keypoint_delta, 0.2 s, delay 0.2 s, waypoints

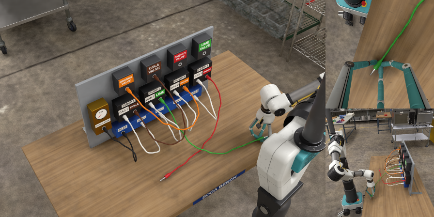R 449 1478 1195, 0 100 1, -45 -1 89, 8, tips 0 -14 199, 5 7 197, -4 7 196. Base. Camera 1492, -1 73 69, 100 1 0

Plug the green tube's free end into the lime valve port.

R469428521510500496493500507t500524491i484478489m513481491 B500500500
